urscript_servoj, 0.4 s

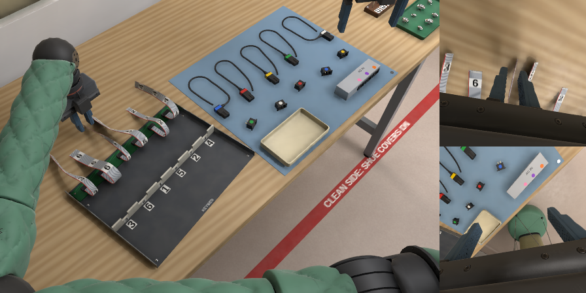R joints 115 25 -86 104 -65 98 -98, 639 55 236, 0 0 -100, 0 -100 0, 110. L joints -6 99 8 99 99 -91 -129, 622 732 33, -1 0 -100, 66 -75 0, 19. Torso joints 454. Camera -45 495 815, 57 -9 -82, -15 -99 0
servoj([2.0029, 0.4297, -1.5024, 1.8197, -1.1306, 1.7037, -1.7084]) # right
rq_move(0) # right
servoj([-0.1065, 1.7253, 0.1480, 1.7196, 1.7261, -1.5853, -2.2540]) # left
rq_move(210) # left
set_torso([0.454])

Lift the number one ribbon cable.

servoj([-0.1160, 1.7103, 0.1379, 1.7282, 1.7074, -1.5653, -2.2487]) # left
